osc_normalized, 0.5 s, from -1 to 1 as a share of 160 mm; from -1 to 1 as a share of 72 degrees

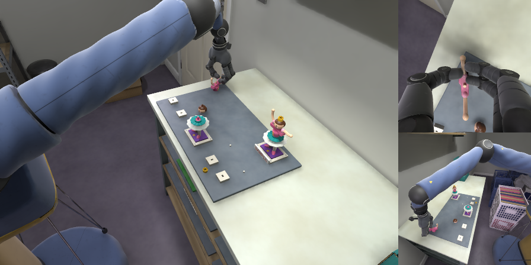R 977 122 55, 12 4 -99, 25 -97 -1, 3, tips 0 -14 159, 15 9 160, -15 13 161. Camera 252 -729 764, 42 59 -69, 82 -57 1

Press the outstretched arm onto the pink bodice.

[-0.009, -0.002, -0.018, 0.000, 0.000, 0.000, 1.00, 0.000, 0.023, -0.016, 0.000, -0.014, -0.013, 0.000, -0.021, -0.013]
